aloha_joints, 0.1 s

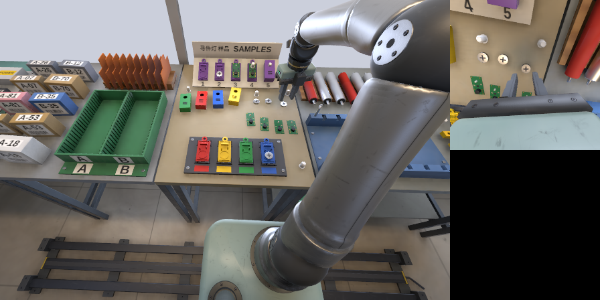R joints 23 22 23 97 -10 63 -12, 545 -46 50, -1 0 -100, 25 -97 0, 31. Torso joints 315. Camera 3 153 513, 54 3 -84, 5 -100 0
[0.408, 0.390, 0.406, 1.686, -0.168, 1.106, -0.209, 0.28, 0.315]

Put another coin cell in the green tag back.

[0.404, 0.408, 0.401, 1.666, -0.175, 1.103, -0.208, 0.28, 0.315]
